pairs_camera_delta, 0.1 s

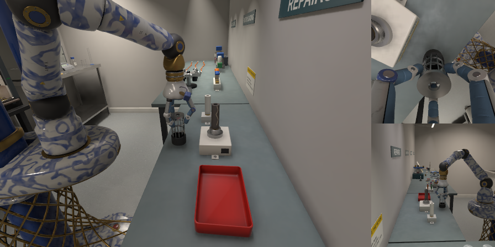R -29 -12 676, 4 90 43, -100 0 9, 43, tips 0 -29 146, 27 15 146, -25 15 146. Camera 388, -5 -90 -44

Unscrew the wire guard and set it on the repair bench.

position x=+1 y=+13 z=+6 rotation rx=+0.0 ry=+0.0 rz=-0.2 grip=-15 thumb thumb_x=+0 thumb_y=+25 thumb_z=-11 index index_x=-33 index_y=-17 index_z=-19 middle middle_x=+31 middle_y=-18 middle_z=-19
